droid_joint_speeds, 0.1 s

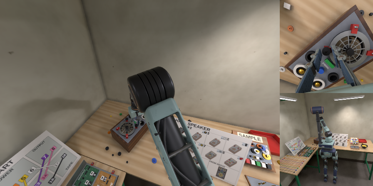R joints -52 40 -19 97 17 46 161, 442 320 954, 0 1 -100, -69 73 0, 33. Torso joints 421. Base. Head 17 35. Camera 5 160 1575, 79 23 -57, 29 -96 0

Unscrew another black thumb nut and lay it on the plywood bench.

[-0.09, 0.02, -0.05, -0.03, -0.07, 0.04, 0.07, 0.91, 0.000, 0.000, 0.000, 0.00, 0.00, 0.00]
